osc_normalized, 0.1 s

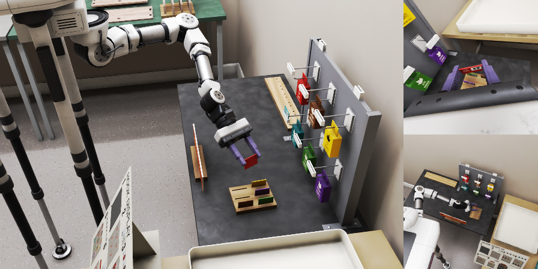R 643 -398 905, 29 -83 -48, -95 -32 -1, 49. Base. Camera 289 -1301 1769, 17 76 -62, 97 -26 -5

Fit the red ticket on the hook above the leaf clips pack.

[0.033, 0.020, 0.105, -0.026, 0.002, 0.105, 0.22, 0.000, 0.000, 0.000]
